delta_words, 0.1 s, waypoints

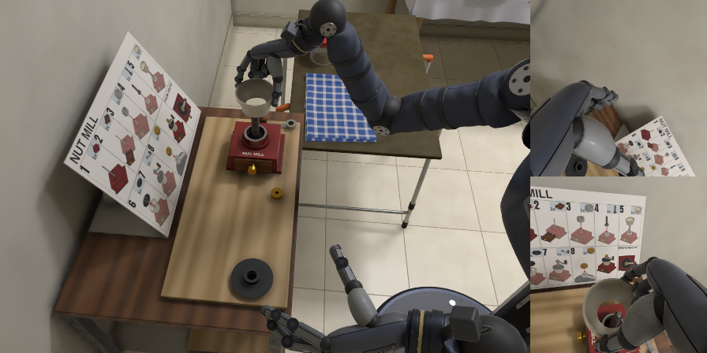R -25 650 730, -25 91 -34, -80 0 60, 60, tips 15 -5 124, 15 95 125, 6 45 62, -10 43 56, -22 42 50. L 47 538 233, -60 9 80, 75 -29 59, 96, tips 15 12 123, 21 -106 124, 4 -106 125, -13 -107 122, -28 -104 102. Base. Camera 900, -1 80 61, 100 1 0

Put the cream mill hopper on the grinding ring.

R left 6 down 9 away 20 cw 3 close 15t500509501i500490501m500499501r500500500l501500500 L down 1
